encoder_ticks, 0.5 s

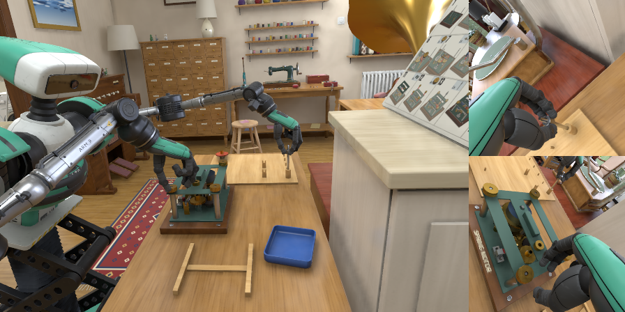R joints 98 59 -59 127 82 -78 29, 486 -111 129, 1 1 -100, 79 61 2, 31, tips 15 24 124, 24 70 125, 6 70 125, -10 40 66, -22 39 60. L joints 112 27 -80 52 76 -64 15, 780 188 105, 3 0 -100, -98 19 -3, 7, tips 14 -35 124, 23 -55 125, 5 -59 126, -11 -43 56, -22 -42 51. Torso joints 114. Base. Camera 690 -790 435, -8 94 -33, 100 7 -6
3167,2721,1379,3487,2976,1160,2378,31,15,24,124,24,70,125,6,70,125,-10,40,66,-22,39,60,3322,2359,1133,2640,2912,1324,2218,7,14,-35,124,23,-55,125,5,-59,126,-11,-43,56,-22,-42,51,114,0,0,2048

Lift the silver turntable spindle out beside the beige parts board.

3168,2721,1380,3488,2977,1160,2378,31,15,24,124,24,70,125,6,70,125,-10,40,66,-21,39,60,3321,2360,1132,2641,2912,1324,2218,14,14,-31,125,23,-59,124,5,-64,126,-11,-44,55,-21,-42,52,114,0,0,2048
